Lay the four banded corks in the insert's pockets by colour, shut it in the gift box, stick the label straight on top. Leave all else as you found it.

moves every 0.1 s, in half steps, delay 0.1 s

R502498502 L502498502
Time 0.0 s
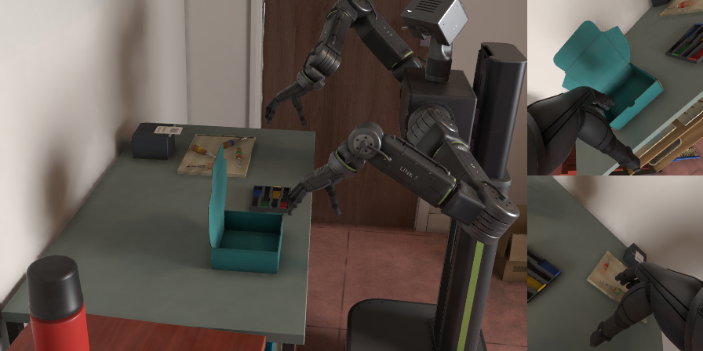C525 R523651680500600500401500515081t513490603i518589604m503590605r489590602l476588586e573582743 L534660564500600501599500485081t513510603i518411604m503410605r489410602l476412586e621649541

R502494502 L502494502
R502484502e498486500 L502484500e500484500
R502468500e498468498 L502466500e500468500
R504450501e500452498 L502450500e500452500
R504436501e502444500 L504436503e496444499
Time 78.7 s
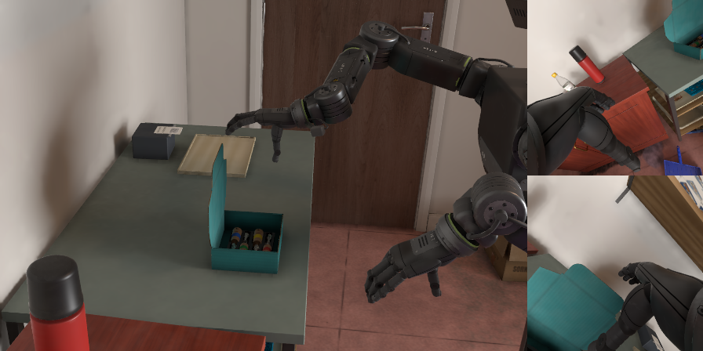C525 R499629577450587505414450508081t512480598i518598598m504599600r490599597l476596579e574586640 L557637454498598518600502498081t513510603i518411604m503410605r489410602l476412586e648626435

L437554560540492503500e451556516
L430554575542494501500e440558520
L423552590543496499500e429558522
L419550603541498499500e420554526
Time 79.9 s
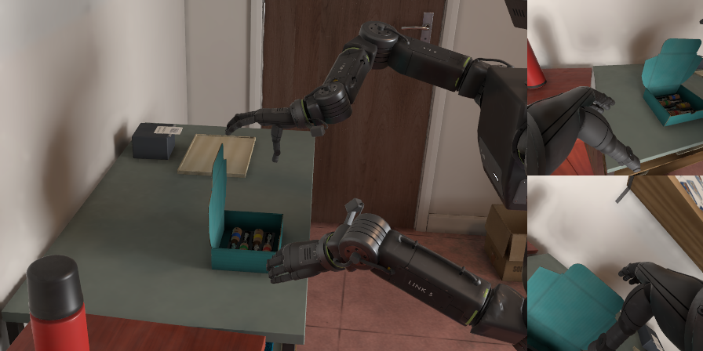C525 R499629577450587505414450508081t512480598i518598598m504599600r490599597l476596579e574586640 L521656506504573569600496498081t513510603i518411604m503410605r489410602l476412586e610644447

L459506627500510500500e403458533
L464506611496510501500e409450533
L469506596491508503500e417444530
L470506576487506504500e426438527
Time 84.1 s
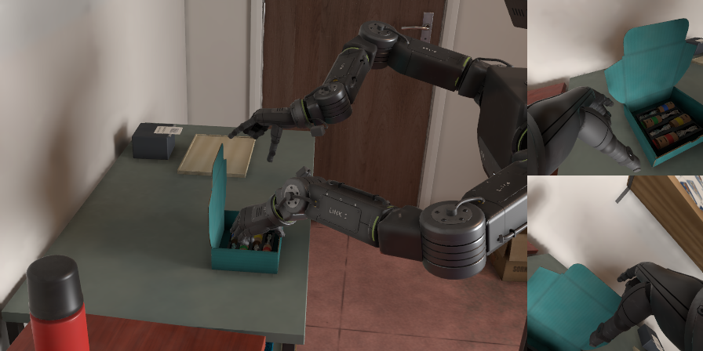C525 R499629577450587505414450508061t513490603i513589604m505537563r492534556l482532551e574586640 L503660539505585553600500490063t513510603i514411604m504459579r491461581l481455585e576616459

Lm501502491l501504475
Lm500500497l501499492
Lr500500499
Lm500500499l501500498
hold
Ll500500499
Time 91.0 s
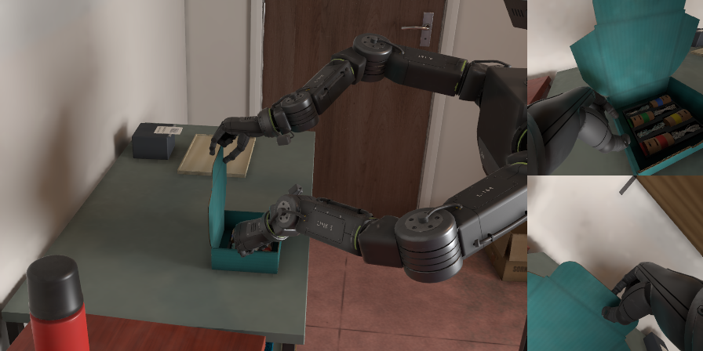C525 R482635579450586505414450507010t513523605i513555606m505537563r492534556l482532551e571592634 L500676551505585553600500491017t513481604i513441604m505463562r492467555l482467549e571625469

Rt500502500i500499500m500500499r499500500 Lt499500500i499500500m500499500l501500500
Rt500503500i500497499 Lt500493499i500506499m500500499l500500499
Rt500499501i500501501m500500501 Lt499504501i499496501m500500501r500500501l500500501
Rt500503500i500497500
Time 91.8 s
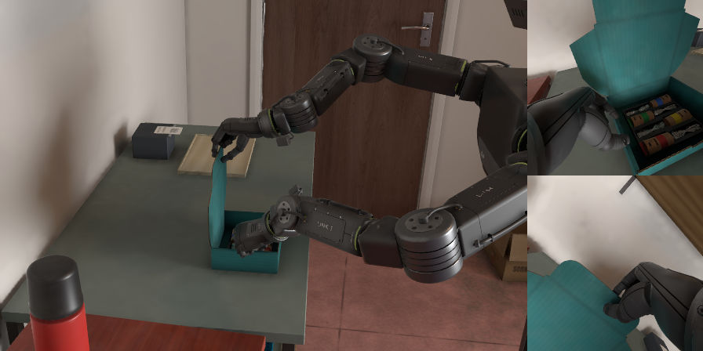C525 R482635579450586505414450507002t513528604i513548605m505537563r491534555l482532550e571592634 L500676551505585553600500491018t512482605i513440605m505463562r492466556l482467551e571625469

Rt500504500i500495500
Rt501500500i500499500
Rt501506498i501493497m500500499r501500499
Rt501513495i502487494m500500497r501500497l500500498
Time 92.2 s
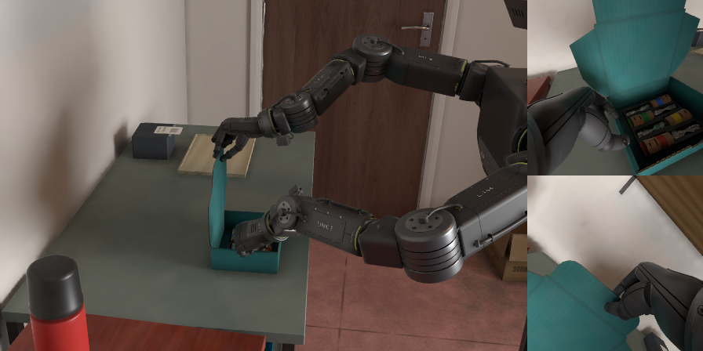C525 R482635579450586505414450507000t512530605i514546606m505537563r491534555l482532550e571592634 L500676551505585553600500491018t512482604i513440605m505463562r492466556l482467551e571625469

Rt502516493i503486493l501500498
Rm500500497l501500498
Rm500500497r500500498l501500498 L502500500
Rt501514495r500500498 L502506500
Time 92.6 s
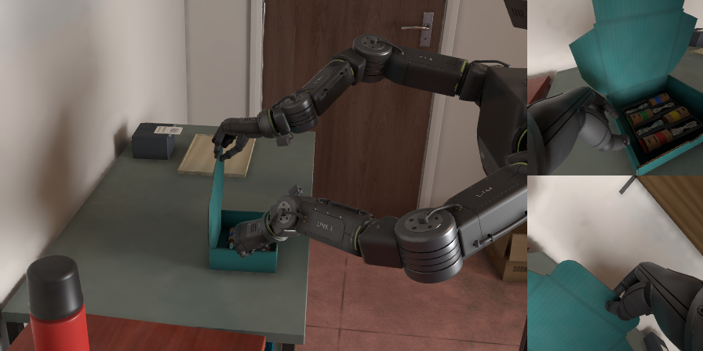C525 R482635579450586505414450507000t513533603i514543604m505537560r492534553l483532548e571592634 L500676551505585553600500491018t512482604i513440605m505463562r492466556l482467551e571625469

R504500501501500508500m500500497r500500498l500500498 L502508502
R506502501500502522500 L504510503
R510504502502502535500m500500498r499500498l500500498 L504508501498500500500
R514508500502500545500m500500498r499500498e497530504
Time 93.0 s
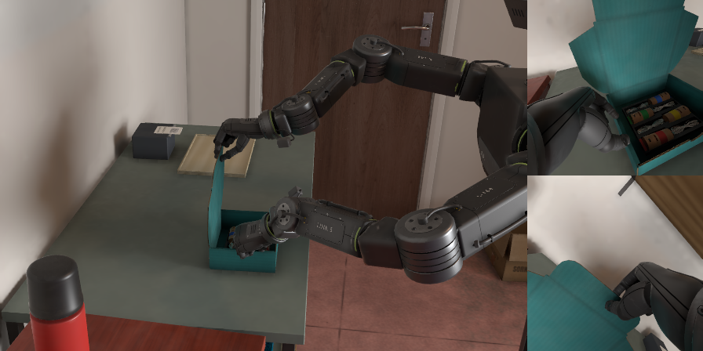C525 R482635579447584505416446508000t513533604i514543604m505537556r492533551l483533546e571593634 L500677551505585553600500491018t513482604i513440605m505463562r492466556l482467551e571625470

R516510499503500549500e497540504 Li499500500
R521512498505500550500m500500498r500501498l500501499e498542502
R523516496505500550500e495550495
R525522496505500552500e495558491 Le497500506
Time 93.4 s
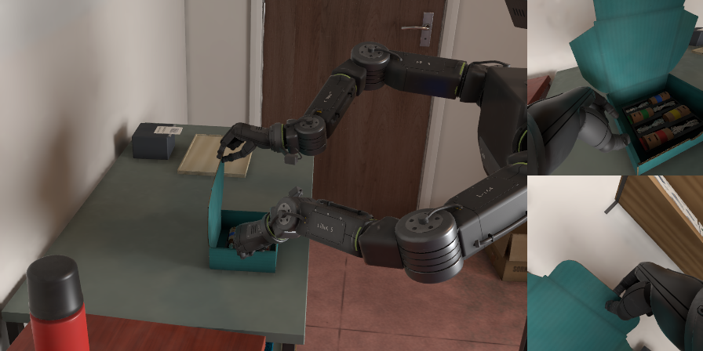C525 R483636579427568507432427507000t512533604i514543604m505537554r492534549l482533544e570599635 L500677551505585553600500491018t513481604i513439605m505463562r492466556l482467551e571625470

R525526496505498552500e499572494 Lt499501500i499500500
R523532494503498551500e505598495
R519534495503498551500e515626497
R519536497503500551500t503510496i503485494m500501499r500501499l500501499e525640494
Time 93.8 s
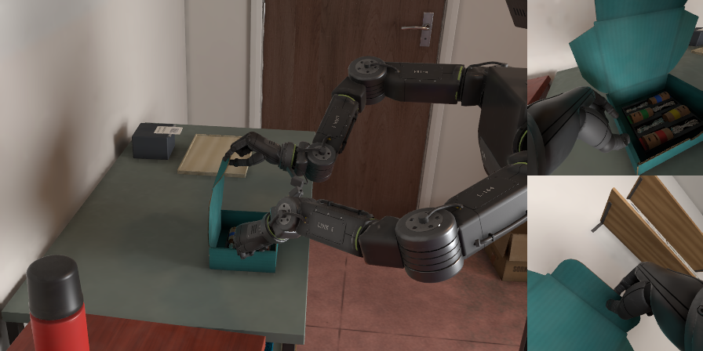C525 R487638579411545508455411504000t512535603i514545605m505537553r492534548l482534543e570609635 L500677551504585553600501491018t513481604i513439605m505463562r492466556l482467551e571625470

R516538499505500550500e531638485 Lt499502501
R514540499506500548500i503483492e533624475 Li499500500
R511534498505500538500e527594472 Lt498502501
R506526499504500525500 Lt498502500
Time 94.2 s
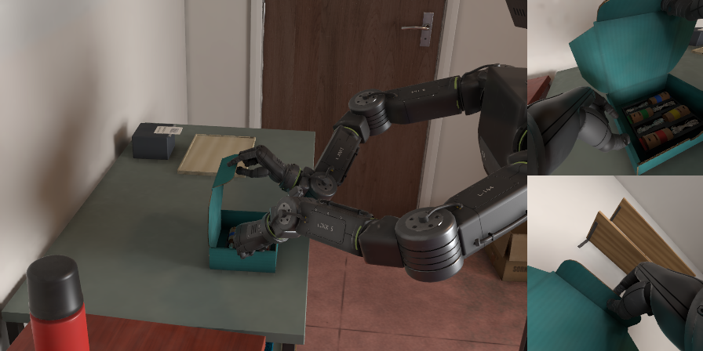C525 R489642578402520509481402503000t512536603i514545605m505538553r492535547l482535543e574629634 L500677551505585553600500491017t513481605i512439605m505463562r492466556l482467551e571625470

Ri502485494r500501500l500501500
hold
Lt497502500
hold
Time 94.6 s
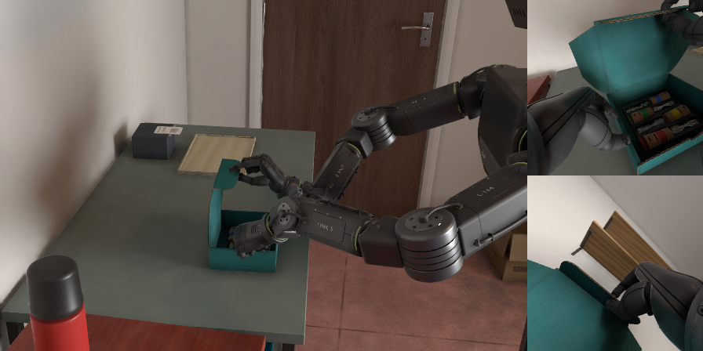C525 R490644578401508509492400501000t512534603i514544605m505538552r492536547l482535542e577636631 L500677551505585553600500491018t513482605i512439605m505463562r492466556l482467551e571625470

R500500500500500500500 L502500500500500500500t497503500
hold
hold
R502500500
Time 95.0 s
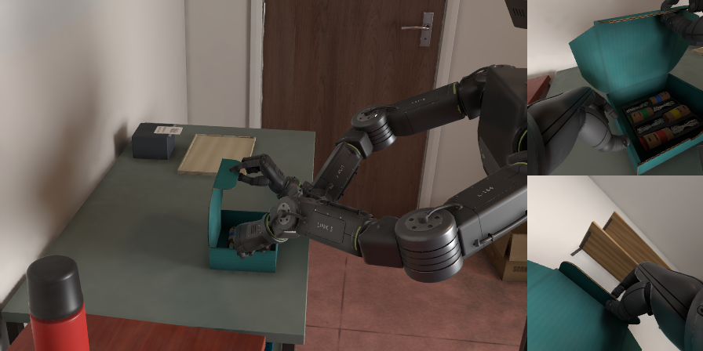C525 R490644578401508509492400501000t512534603i514543605m505538552r492536547l482535543e577637631 L500677551505585553600500491019t511483604i512440605m505463562r492466556l482467551e571625470

L502500500t499501500
R502498500500500500500 L502498500
Lt501500500
Rt503513495
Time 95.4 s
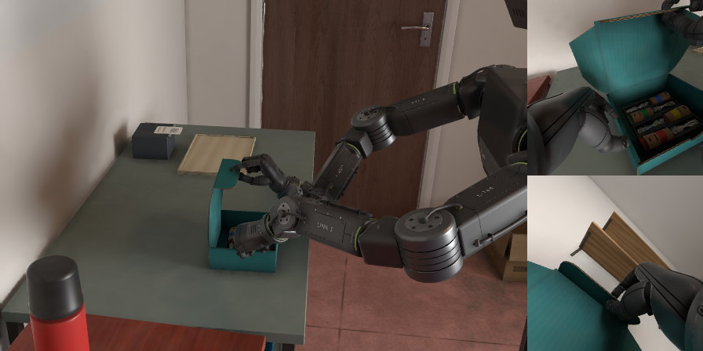C525 R490644579401507509493400501000t513534604i514543605m505538552r492536547l482535543e577637632 L500677551505585553600500491020t511484604i512440605m505463562r492466556l482467551e571625470

Lt501499500i501500500
Rt502510496i502489495 Lt501500500i501498500
Rt501503499i501496499
Rt500499500i500501500 Li500498500
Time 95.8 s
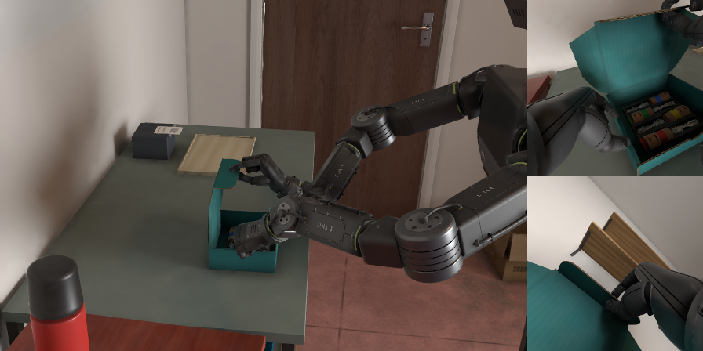C525 R490644579401507509493400501000t513533604i514543605m505538552r492536547l482535543e577636632 L500676551505585553600500491020t512483604i513439605m505463562r492466556l482467551e571625470

Rt500499500i500501500
Rt500498500i500501499
Rt500497500i500501499
Rt500494500i499506499m500500501r500499501l500499501
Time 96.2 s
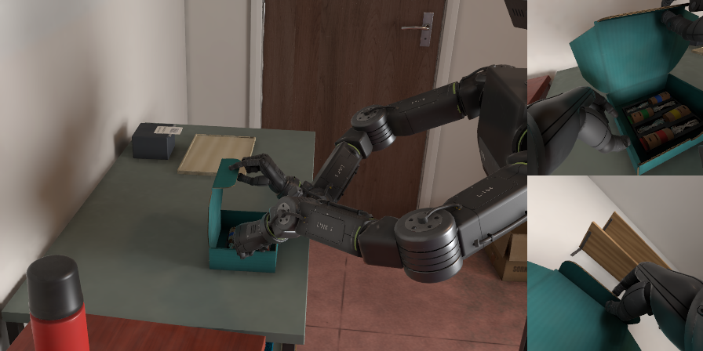C525 R490644578401508509492400501000t512532604i514547605m505538552r492536547l482535543e577636632 L500677551505585553600500491021t512484604i513437605m505463562r492466556l482467551e571625470

Rt500494501i499508500m500500502r500498503l501498502
Rt500495501i499507500m500499504r500499505l500499503
Ri499504500m500499507r500499503l501498504
R504498501500500498500t500498500m500499504r500500502l500499505
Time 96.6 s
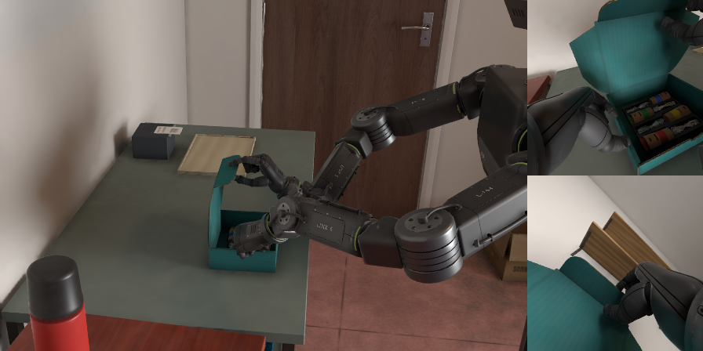C525 R490644578401508509492400501009t512526604i512557605m505537556r492534551l482534545e577636632 L500677551505585553600500491021t512484604i513437605m505463562r492466556l482467551e571625469

R510496502499500486500r500500502e505504515 L504502503
R518490501497500473500i500498499m500500502e515510531 L504506503
R530482501495500459500i500497499r500500502e524514547
R539474507491500448500i500496499e531518554 L502502500
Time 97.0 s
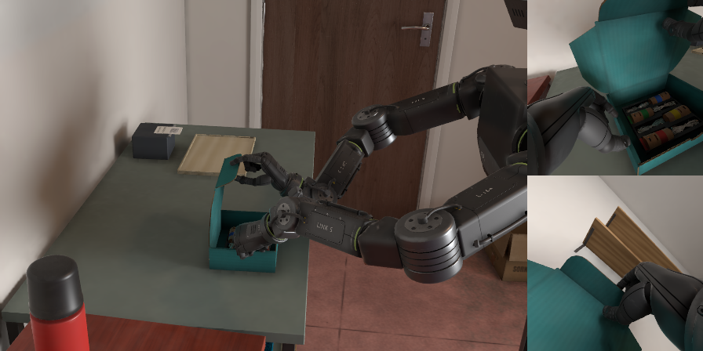C525 R491644578402517509483401502010t512524604i512558605m505536560r492534553l482533549e577637634 L500677551505585553600500491021t513483604i513437605m505463562r492466556l482467551e571625470

R544470524481496448500i500497500m500500502r500500502e540526560 L502494498t500501500
R545474547468492454500e552532564 L501484496500498500500i499501500
R542482574452490459500e560526576 L499472486504494501500
R537490600438490462500i500498500e565510589 L497460473510488502500
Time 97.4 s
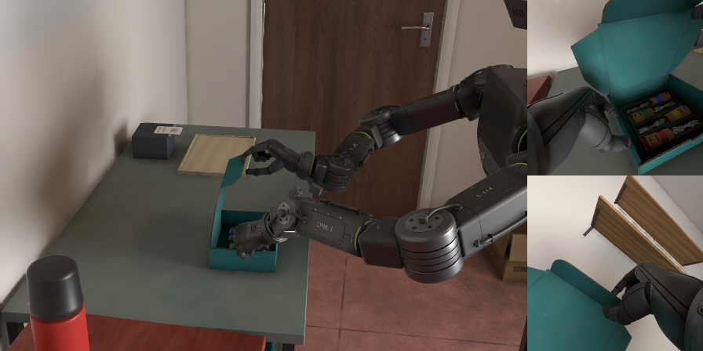C525 R498641582411545503456411513009t512524604i512556605m505536562r492534555l482533550e584641643 L500676550504585553600500491021t513484604i513437605m505463562r492466556l482467551e571625469

R526502616429492463500e568494595 L490452452518480503500
R513514622423492462500e569482594 L481448434526470505500
R497524621422492462500e564474585 L469446421533462508500
R481530617422492460500 L458444419539456509500
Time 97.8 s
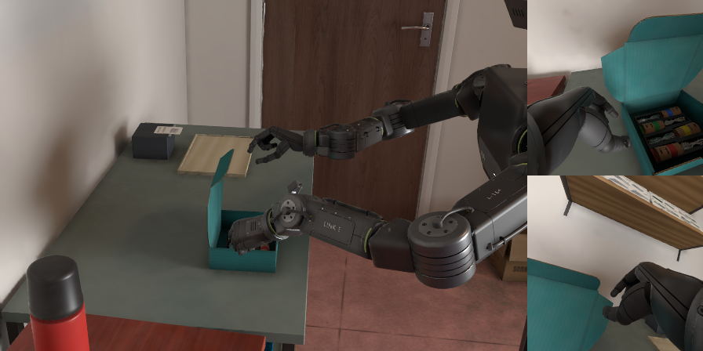C525 R502643600423560478437434541009t512524604i513554605m505536562r492534555l482533550e595641658 L498668543496579561600502504021t513484604i512438605m505463562r492466556l482467551e574624464

R461534605422492460500 L444444427541452509500
R445534592424492460500 L436448440541454509500
R436532574431494465500 L432454457537458509500
R433526557438496471500 L434462472533464508500
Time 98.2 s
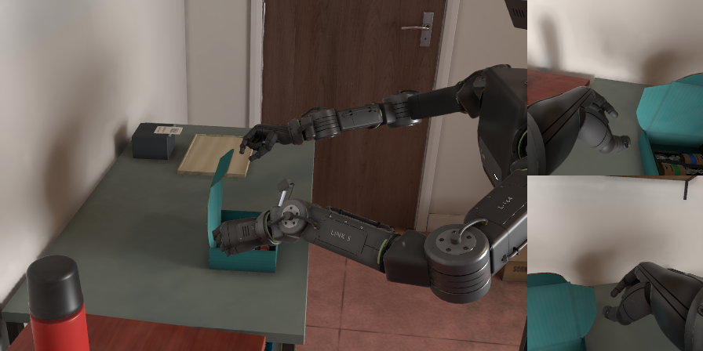C525 R495649615439560448424472558009t512524604i513554605m505536562r492534555l482533550e602637668 L488659532476563574596503529021t513484604i512438605m505463562r492466556l482467551e579627459

R442520540453498477500 L444470484526470505500
R456512529466498484500 L457478488520478504500
R475508516479498490500 L475486493512486502500
hold
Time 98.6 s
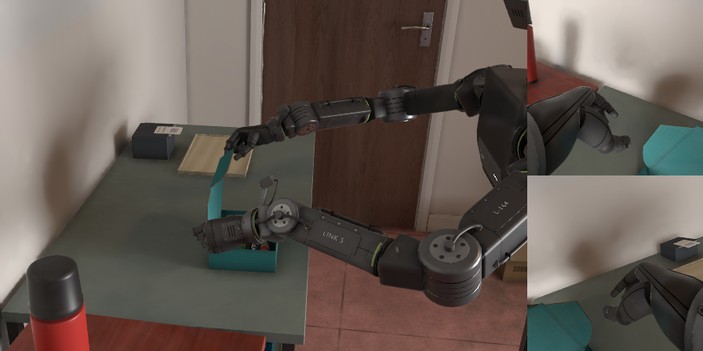C525 R487652621447551432420498561009t512524604i513554605m505536562r492534555l482533550e598633667 L478654529463552577590500544021t513484604i512438605m505463562r492466556l482467551e578631462

R498500502
L502498500
hold
hold
hold
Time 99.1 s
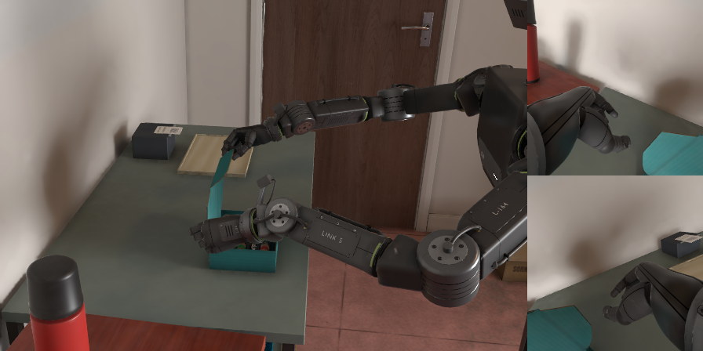C525 R486652622448550431420501560009t512524604i513554605m505536562r492534555l482533550e597632667 L477653529461550577589500546021t513484604i512438605m505463562r492466556l482467551e578632463

hold
R502498498
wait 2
R497498483e488496490 L501496516t500495500i500505500
R492498466 L502494537500498502500
R487498449502498500500 L502494557t500495500i500505500
R485498438 L504494570502498502500t500496500i500505500
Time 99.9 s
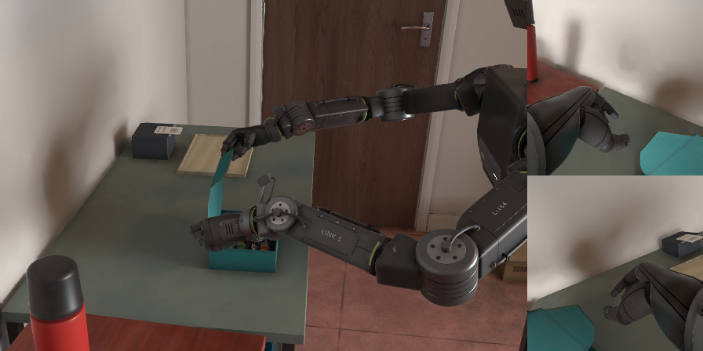C525 R485652619448550431420501560009t512524604i513554605m505536562r492534555l482533550e596632666 L477653531461551577589500546016t513481604i512441605m505463562r492466556l482467551e577632464

R487498437 L504494570t500499500i500503500l500500499e478514545
R490496439 L505494564t500493498i501508498m500500499r500500498
R495496448 L505496554t500499500i500502500m500500501r500500499
R497498459 L504496543t500495499i501506499m500500499
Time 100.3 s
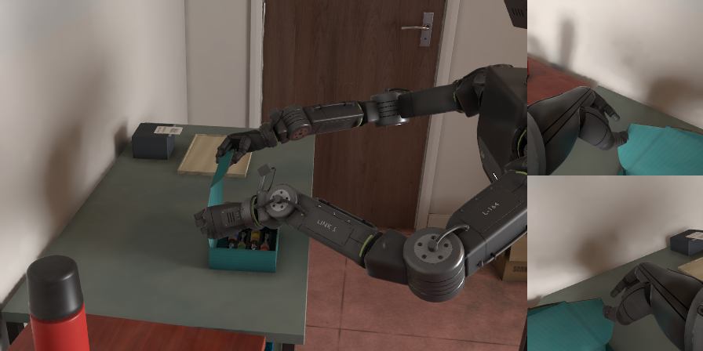C525 R482652610449550431420500560009t512524604i513554605m505536562r492534555l482533550e591634660 L477652542460550577589500546009t513477604i513446605m505463562r492466555l482467550e574635471

R501498474 L505498527t500502501i500497501m500500501r500500501
Lt500501501
hold
hold
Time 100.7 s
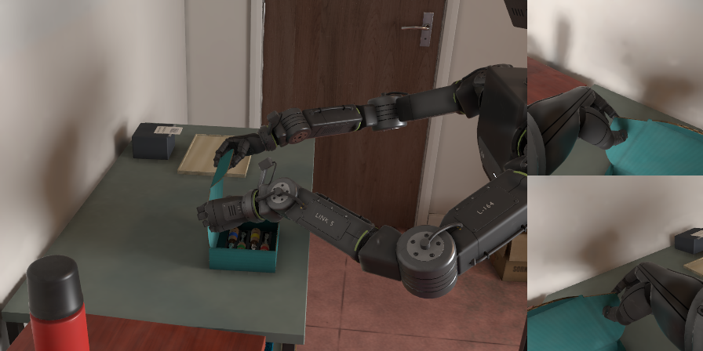C525 R482652605448550431420500560009t512524604i513554605m505536562r492534555l482533550e590635657 L478652547460550577589500546008t513476604i513447605m505463563r492466555l482467550e573636474

L502498500
Lm500500499
Rt500504500i500496500 Lt500494500i500505500
hold
Rt500504500i500496500 Lt500494500i500506500
Rt500504500i500496500 Lt500494500i501506500
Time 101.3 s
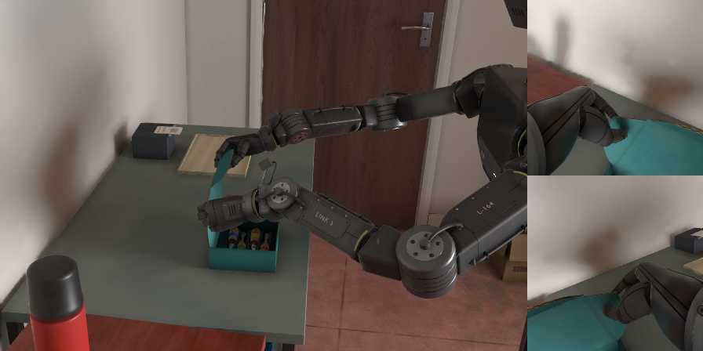C525 R482652604448550431420500560005t512527604i513552605m505536562r492534555l482533550e590635657 L478652548460550577589500546003t513472605i513449606m505463562r492466556l482467550e573636474

Rt500504500i500496500 Lt500494500i501506500
Rt500504500i500496500 Lt500494499i501506499
Rt500504500i500496500 Lt500493497i501507497r500500499
Rt500504500i501495500 Lt501487495i502512495m500500498r500500497l500500498
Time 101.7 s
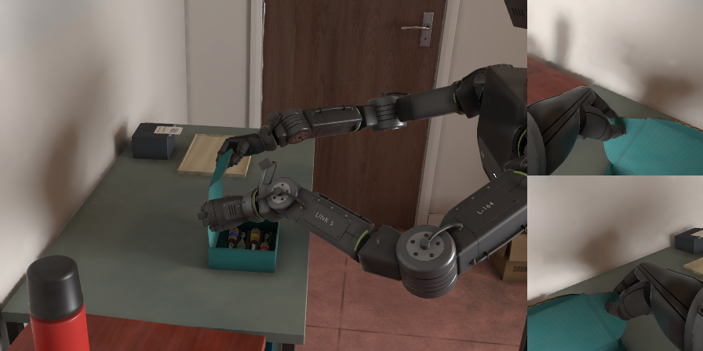C525 R482652604448550431420500560000t513531604i513547605m505536562r492534555l482533550e590635657 L478652548460550577589500546000t513468606i514454606m505463562r492466556l482467550e573636474

Rt500503499i500497499 Lt502482492i503515493m500500497
Rt501509496i502491496m500500499r500500499l501500499 Ll501500498
Rt502516493i503485492m500500497r500500497l501500498 Lm500500497r500500498l501499498
Rt502519492 Lr500500498
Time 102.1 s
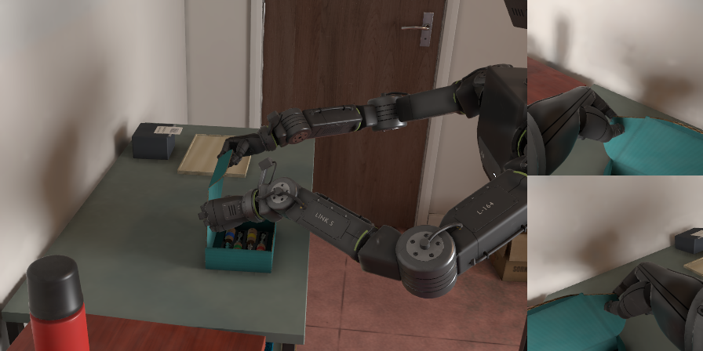C525 R482652604449550430420500560000t513531605i514543606m505536562r492534555l482533549e590635657 L478652548460550577589500546000t512465604i514456605m505463559r492466553l482467548e573636474

R506500499t502521492i502487494m500500497r500500498l500500498 L508500499500496500500m500500497r500500498l500500498
R514500500500504500500t502519493m500500497r500500498l500500498 L514500499500492500500
R527502499500510500500t502516494i502484493r500500498 L526502501498486500500m500500497r500500498l500500498
R540502495500518500500m500500497r500500498l501501498 L538502503498480500500
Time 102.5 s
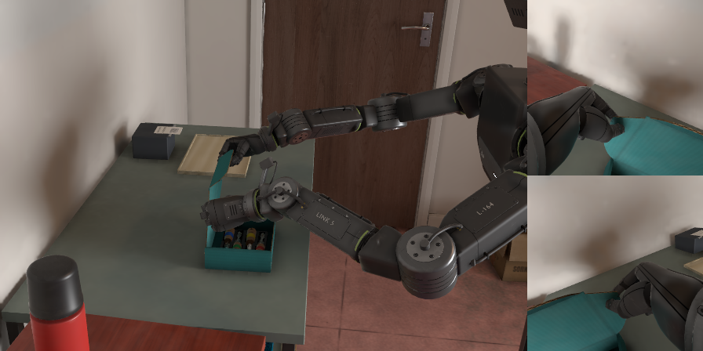C525 R482652604448550431420500560000t513535604i515544605m505537558r492534552l482533547e590636657 L478652548459550576588500548000t512466604i514456605m505463556r492466551l482467545e573637474

R547504488500526502500 L548504506500472500500
R552506483500532502500t503517493m500500498r500500498l500500498e517540487 L553506511500468500500t503485494m500499498r500499498l500499499e511536516
R551508477500536502500e510540479 L554510516500466500500e510536524
R546510472500534502500m500501498r499501498l500500499 L549510521502466500500e504534533
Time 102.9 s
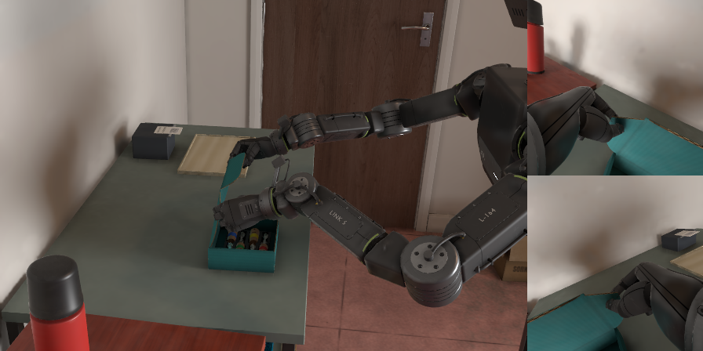C525 R489653603440550438428500569000t512535604i515544605m505537555r492534550l483534545e593641657 L484653548449550570581500559000t512465604i514456605m505463554r492466549l482466544e576642475

R538510468500532500500t504514494l500501499 L544510526502466500500e501532543
R529508464500532500500 L535508531502468500500t505488495i503516493r499499499l500499499
R523508463498530500500t505511496i502481492r500501499 L527508533500470500500
R519510463498528500500 L523508532500472500500
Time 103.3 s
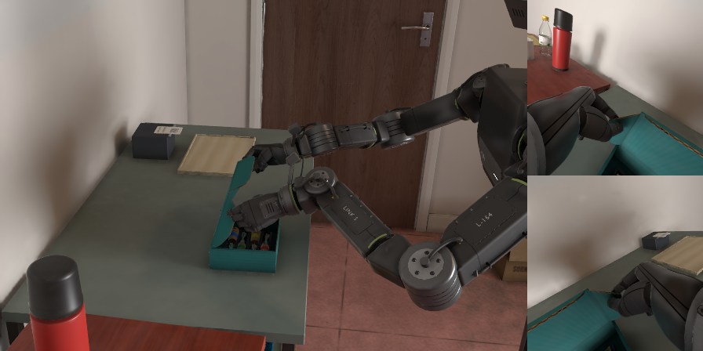C525 R495655600429550450442500582000t512537603i515546606m505538553r491535548l482534543e594646653 L491655550437550559568500573000t512463603i514454605m505462553r492465548l482465543e576647480

R520514467500522500500 L523512529500476500500
R525518472500516500500t503515494r500501499l500501500 L529518521500484500500e511532543
R532528477500510502500 L536528517500492502500e527542529
R540540483499504506500 L543540512501496504500e544554518
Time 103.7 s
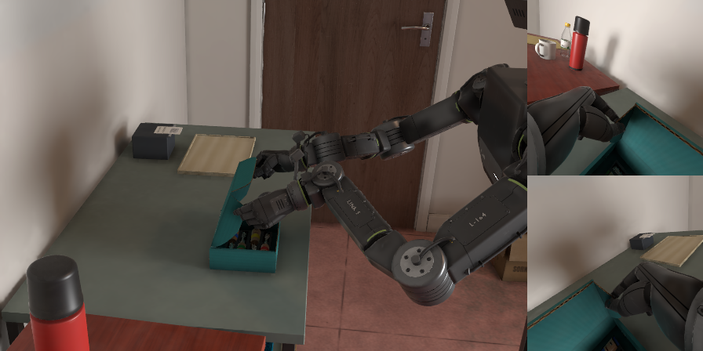C525 R498656596423550461454500589000t514535604i514545606m505538553r492536547l482535543e593650646 L494656554429550549557500582000t514465604i514454605m505462553r491464547l482465543e576650488

R543552485501500508500e545548490 L546552506501500508500e557562512
R543564487500498512500e560564482 L546562504502502513500t500487495e571570513
R538568491501498514500e570570474 L540568503501502516500e577570512
R532568491501498516500e570566472 L534566502501502518500e577562514
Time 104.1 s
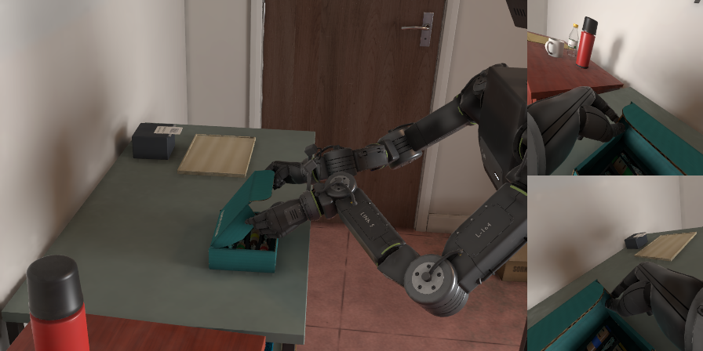C525 R504663595419546463457497590000t514535604i514546606m505538553r492536547l482535543e599657645 L501663554425547548555503583000t514465604i513453606m505462553r491464547l482465543e584660490

R525562494501498516500e561552476 L526560501501502518500e567550514
R519554497501498516500 L518554499501502516500e555538512
R512538500 L513540498e541526509
R506520501 L507520497501502506500e527518509
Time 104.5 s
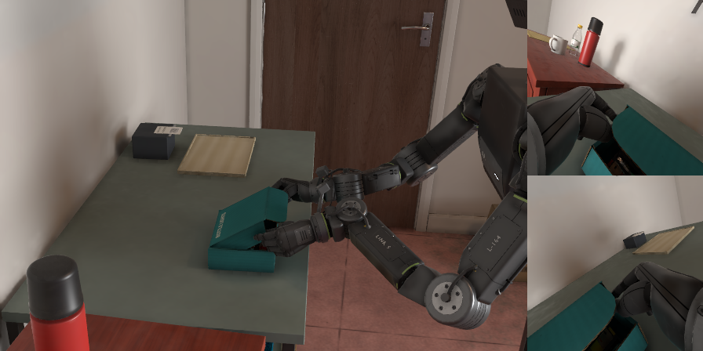C525 R508672595415538463457492590000t514534604i514546606m505538553r492536547l482535543e609666641 L505672554421538548555508583000t513466604i514454606m505462553r491464547l482465543e596669492

R504502503 L502502498500502502500e515510507
R500488502498498498500 L498490498500502498500
R500484502499498496500t501516494 L498486500499502496500
hold
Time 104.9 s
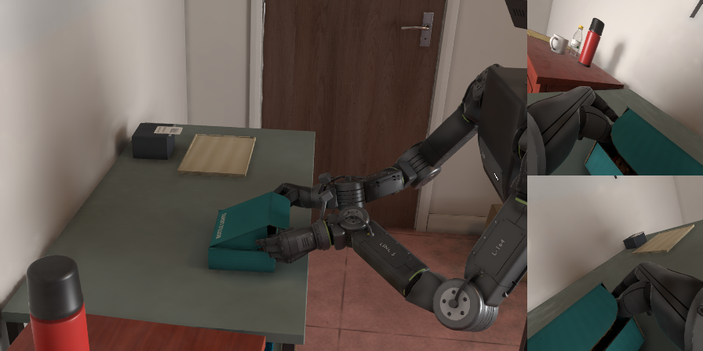C525 R509674595414536463457491590000t514534605i514546606m505538553r492536547l482535543e610667641 L506674553420536548555509583000t513466604i514455605m505462553r491464547l482465543e599671493

R502492502
hold
hold
Rt501513495i503486494 Lt501488496i503513495
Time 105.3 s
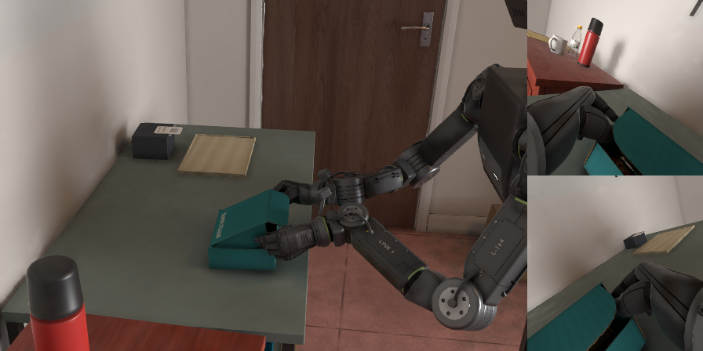C525 R508673595415537463457492590000t514533605i514545606m505538553r492536547l482535543e610666642 L505672553421538548555509583000t514466604i514455605m505462553r491464547l482465543e599671493

Rt500504499i501495499 Lt500496499i501505499
Rt499500500i499500500 L502498498t499500500i499500500
R502498500t499499500i497501500 L502498498t499501500i498499500
Rt500499500i499501500 Lt499501499i499498499
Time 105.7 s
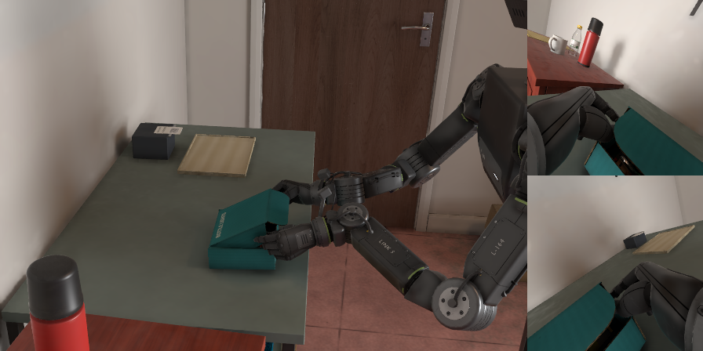C525 R509673595415538463457492590000t514531605i514547607m505538553r492536547l482535543e610666642 L505672553421538549555508583000t514468605i514453606m505462553r491464547l482465543e599671493

Rt500498499i499502499 Lt500502499i499498499
Rt500495499i499506499m500500501r500499501l500499501 Lt500505499i499494499m500500501r500501501l500501501
Rt499489499i499511499m500500502l500500502 Lt499512500i499489500m500500503r500502503
Rt499487500i499513500m500499506r500498505l500498504 Lt499515500i499485500m500501506r500501505l500502504
